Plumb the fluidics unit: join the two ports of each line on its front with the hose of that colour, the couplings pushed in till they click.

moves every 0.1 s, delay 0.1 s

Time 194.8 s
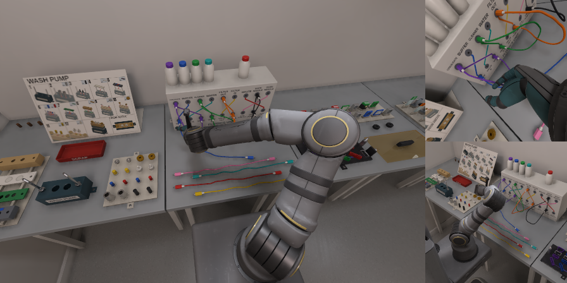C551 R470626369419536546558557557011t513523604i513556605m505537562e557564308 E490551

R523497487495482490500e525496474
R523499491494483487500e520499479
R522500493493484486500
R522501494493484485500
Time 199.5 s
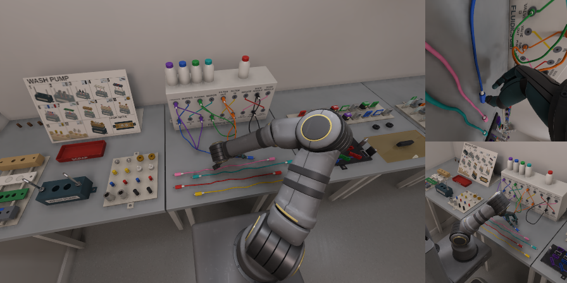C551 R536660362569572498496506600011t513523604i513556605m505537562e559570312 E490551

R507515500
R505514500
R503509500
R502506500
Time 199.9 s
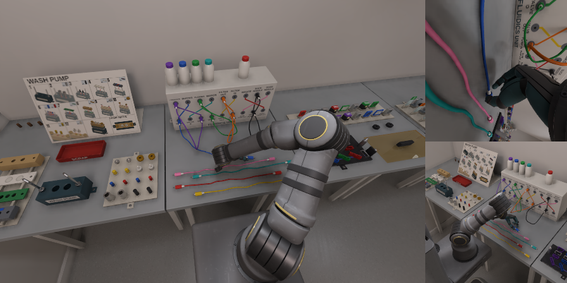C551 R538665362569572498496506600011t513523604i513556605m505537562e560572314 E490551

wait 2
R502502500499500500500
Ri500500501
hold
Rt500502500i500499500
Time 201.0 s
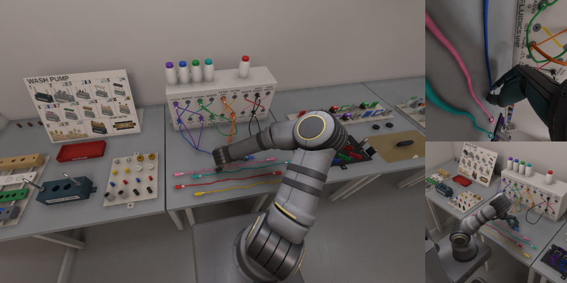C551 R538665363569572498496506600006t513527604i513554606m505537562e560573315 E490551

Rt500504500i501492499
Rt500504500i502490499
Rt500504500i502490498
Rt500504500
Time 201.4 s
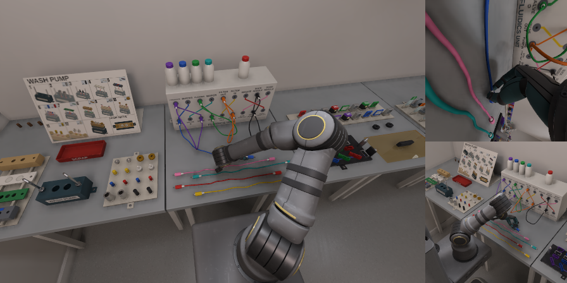C551 R538665363569572498496506600000t513531604i513551607m505537562e560573315 E490551

Rt500501500i501493498
Rt500505498i502490497m500500499
Rt500507497i502488496m500500497
hold
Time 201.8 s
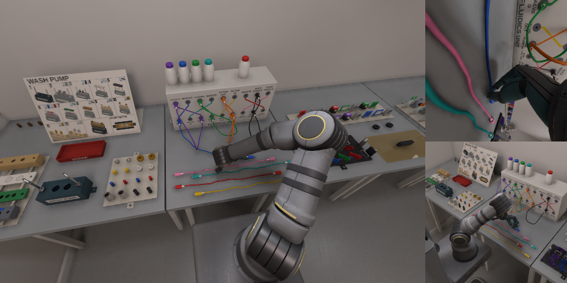C551 R538665363569572498496506600000t513532605i513549607m505537562e560573315 E490551

Ri502488496m500500497
Rm500500497
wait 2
R500500499m500500497
R499497499e503499498
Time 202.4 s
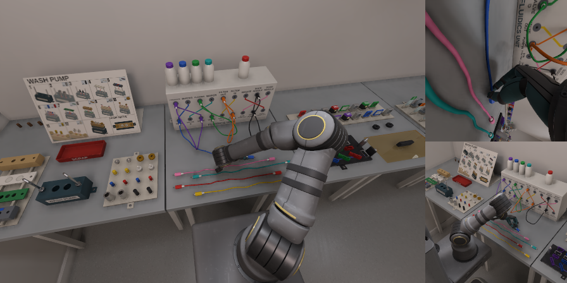C551 R538665363569572498496506600000t513533604i513548606m505537557e560573315 E490551

R497490498e502495494
R494482497499501501500t501506498i502490497e501490491
R492476490498502503500t500504499i501492498e501484485
R490473484496503504500m500500501
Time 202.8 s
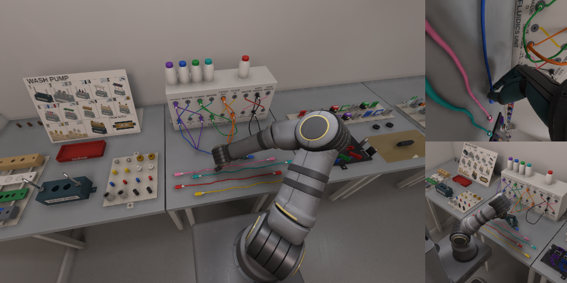C551 R537663362569572497497507600000t513532604i514547606m505537555e560571313 E490551

R488473477496500504500
R483473475496496501500m500500502
R477473477498488496500
R470472481500480491500t500507498i501492497e486482485
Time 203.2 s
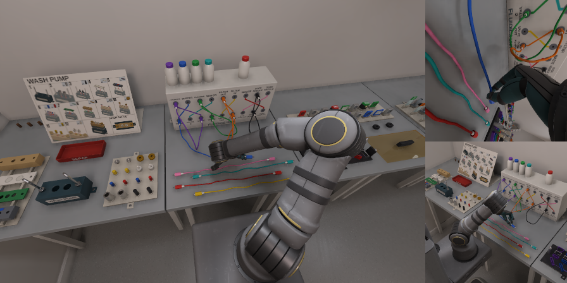C551 R533654355566575494496511599000t513530605i513546606m505537556e560564306 E490551

R465471485503474487500i501491497e484484486
R463470487505471486500t500506499i501493498e484485486
R462471491506469487500
R462471496506468489500
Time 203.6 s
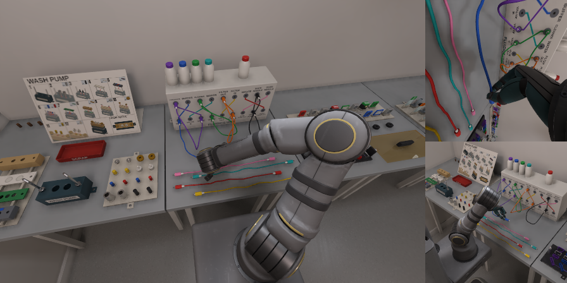C551 R522643350574566515471510595000t513530605i513546606m505537557e555558300 E490551

R463474506506468492500t500507498i501492498
R464476515507467494500t501509497i502491497
R465479526506466496500i502490497m500500499
R467481534506466498500t501510497e522509499
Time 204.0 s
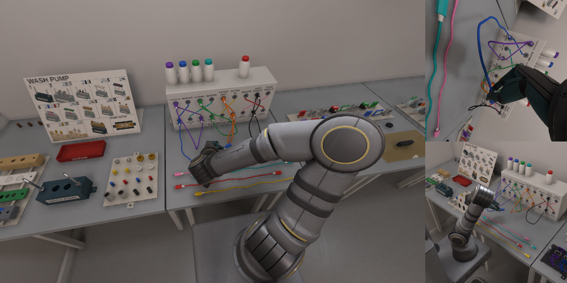C551 R509634351568555548438509578000t513530605i514545606m505537557e554554295 E490551

R468482539504466500500i501489496m500500498
R469483542502466502500
R469482543499466504500
R469483544496466505500
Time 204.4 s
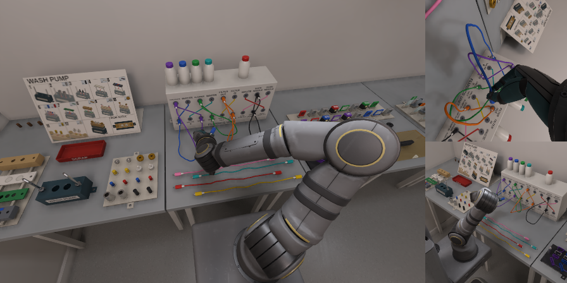C551 R496627364544551574412507548000t513530605i514545606m505537555e561557295 E490551

R470485544493466505500e493497502
R472487543491466504500e471486503
R477490541489466504500e458485508
R482494539488467503500e461497521
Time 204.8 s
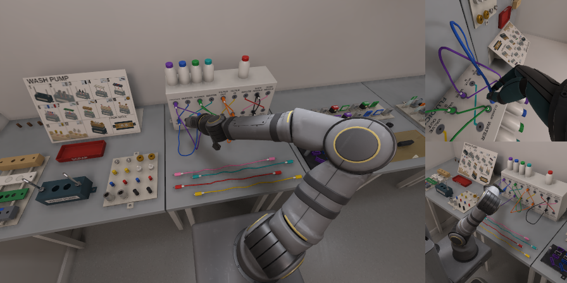C551 R484622379510558581401504509000t513530605i514545606m505537555e560558296 E490551

R489501535488471501500e471510531
R495507529490476499500e481518535
R498509522492482499500
R499507516494488499500
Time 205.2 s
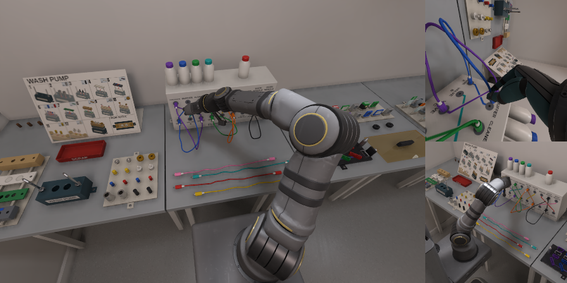C551 R478622391481568571404501473000t513530605i514545606m505537555e549559305 E490551

R500504510
R500501506499498500500t500508498i501492498
Rt500507498m500500501
hold
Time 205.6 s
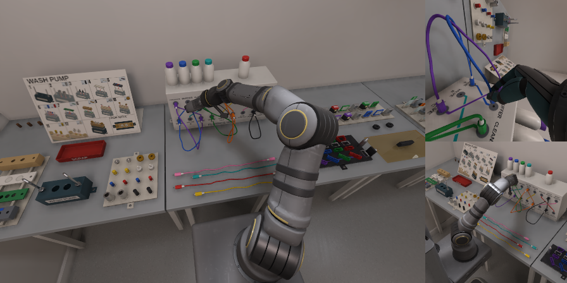C551 R477624395475572565407500463000t513530605i514545606m505537555e547563311 E490551

Rm500500502
hold
hold
R500499501
R500499503
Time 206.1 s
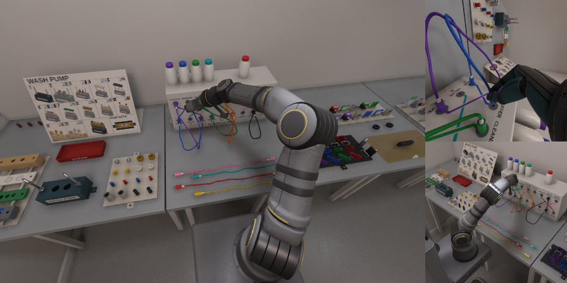C551 R477624395475572565407500463000t512529605i514544606m505537557e547563311 E490551

R500499505
R500499505
R500500505
R500499505
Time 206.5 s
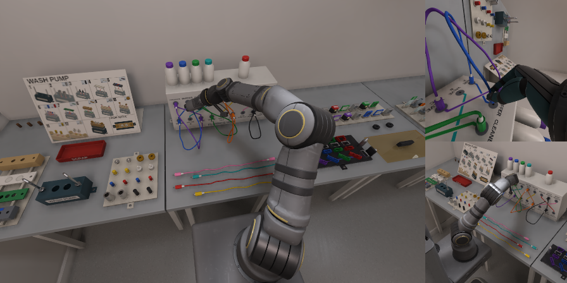C551 R477624397475572565407500463000t512529605i514544606m505537557e547564312 E490551

R499499505
R499499505
hold
hold
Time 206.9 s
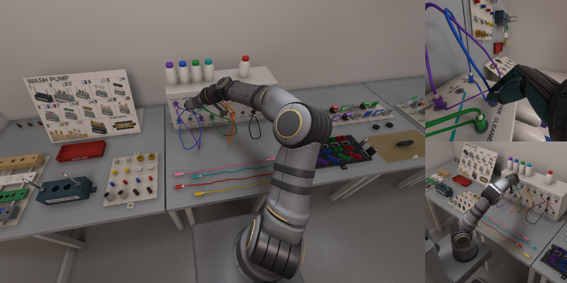C551 R476624398474572565407500463000t512529605i514544606m505537557e546565313 E490551

hold
Rt500509498i501493498
R500500502t501511497i502492497
R498500502i502491497m500500499
R496499502m500500498
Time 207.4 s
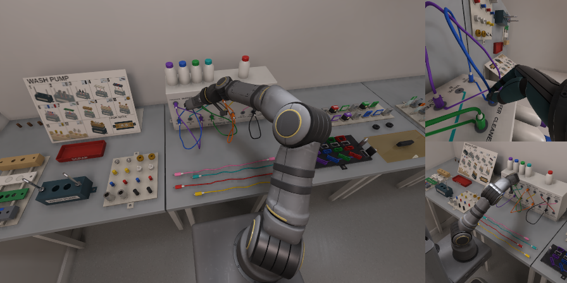C551 R476624398475572565407500463000t513529606i514544606m505537557e546565313 E490551

R494499503
R493499503t500511497
R493499503m500501499
R493499504
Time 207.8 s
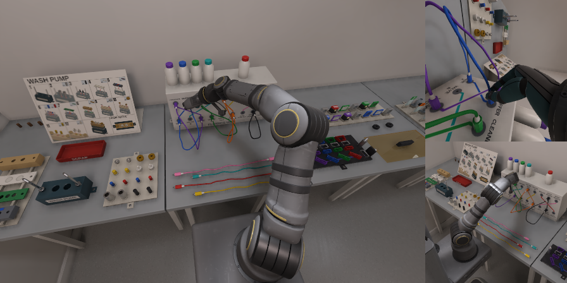C551 R474623399475572565407500463000t515529606i515544606m505537555e545565314 E490551

R495499506
R497500507
R499500508
R500500509
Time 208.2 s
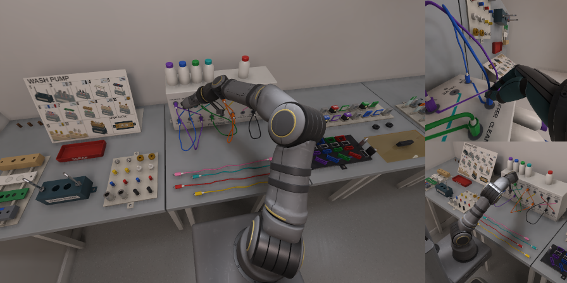C551 R473623399475572565407500463000t518530605i515544606m505538554e544565315 E490551

hold
hold
hold
hold
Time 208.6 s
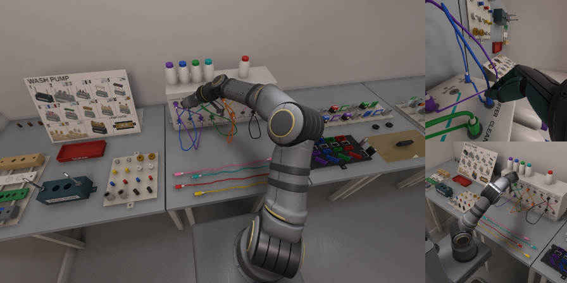C551 R473623400474572564407500463000t520531605i515544606m505538554e543566315 E490551

hold
hold
R501500507
R502499509
